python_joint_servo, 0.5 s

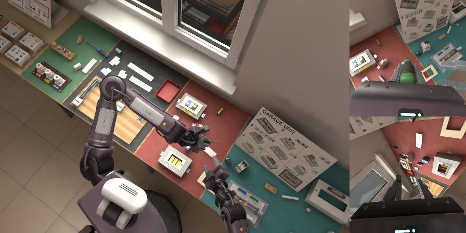R joints 59 65 -70 129 -33 -11 30, 461 -38 262, 43 71 -55, -78 -1 -63, 53. L joints 125 32 -126 121 -44 -12 -31, 512 55 267, 51 -25 -82, -43 -90 1, 29. Torso joints 806. Base. Camera 146 -132 1508, 26 28 -92, 75 -66 1
right.servo_j([1.022, 1.135, -1.229, 2.259, -0.572, -0.201, 0.518])
right.gripper.move(0.053)
left.servo_j([2.189, 0.563, -2.196, 2.111, -0.769, -0.212, -0.533])
left.gripper.move(0.029)
torso.move(0.806)
base.move(0.000, 0.000, 0.000)

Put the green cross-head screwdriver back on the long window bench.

right.servo_j([0.865, 0.916, -1.265, 2.159, -0.221, -0.474, 0.522])
left.servo_j([2.187, 0.561, -2.196, 2.109, -0.768, -0.213, -0.534])
left.gripper.move(0.000)
